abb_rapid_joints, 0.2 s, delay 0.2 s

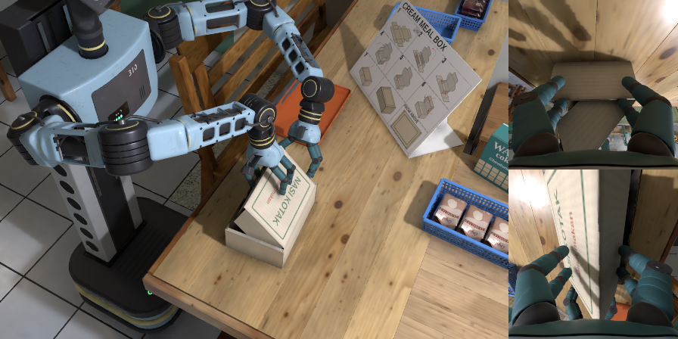R joints 113 4 -112 79 106 -72 -111, 506 38 150, 19 0 -98, -98 -3 -19, 67, tips 19 -41 131, 19 42 131, -19 44 131, -19 -41 131. L joints 95 53 -109 90 126 -56 -157, 518 163 81, 3 -58 -82, 100 3 1, 78, tips 18 47 131, 19 -47 131, -19 -48 131, -19 47 130. Torso joints 604. Base. Camera 850 -695 1139, -30 57 -76, 88 48 1
T_ROB_R: MoveAbsJ [112.8,3.8,-112.3,79.4,106.4,-71.6,-111.3], vmax, fine, tool0;
T_ROB_R: g_MoveTo 66.7;
T_ROB_R: Set_thumb [18.9,-40.8,131.1];
T_ROB_R: Set_index [18.6,42.1,131.0];
T_ROB_R: Set_middle [-18.6,43.7,131.4];
T_ROB_R: Set_ring [-18.6,-41.3,130.8];
T_ROB_L: MoveAbsJ [95.0,52.8,-109.3,89.7,126.2,-55.6,-157.0], vmax, fine, tool0;
T_ROB_L: g_MoveTo 77.8;
T_ROB_L: Set_thumb [18.4,47.1,131.1];
T_ROB_L: Set_index [18.6,-47.0,131.0];
T_ROB_L: Set_middle [-18.6,-47.7,130.9];
T_ROB_L: Set_ring [-18.6,47.1,130.4];
Set_torso [604.4];
Set_base [0.0,0.0,0.0];

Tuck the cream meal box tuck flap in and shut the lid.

T_ROB_R: MoveAbsJ [111.8,3.6,-112.2,77.9,107.0,-71.8,-112.5], vmax, fine, tool0;
T_ROB_R: g_MoveTo 65.9;
T_ROB_R: Set_index [18.6,40.4,130.8];
T_ROB_R: Set_middle [-18.6,39.6,131.2];
T_ROB_L: MoveAbsJ [94.6,51.7,-109.6,88.5,126.3,-56.2,-156.7], vmax, fine, tool0;
T_ROB_L: Set_index [18.6,-47.2,131.0];
T_ROB_L: Set_middle [-18.6,-47.1,131.1];
T_ROB_L: Set_ring [-18.6,47.0,131.9];
Set_base [0.1,0.0,0.0];
